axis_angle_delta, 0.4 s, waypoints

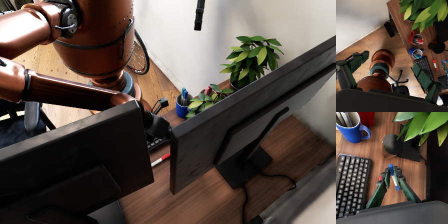R 512 -467 130, 53 16 -84, 82 -35 45, 14. L 515 -36 353, 0 -1 -100, 3 -100 1, 138. Camera 555 -810 822, -12 55 -82, 98 21 0

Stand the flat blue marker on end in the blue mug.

right position: -4.6 7.3 4.9; rotation: 0.99 -0.09 0.07 29.3; gripper: 0.0
left position: 0.0 0.0 0.0
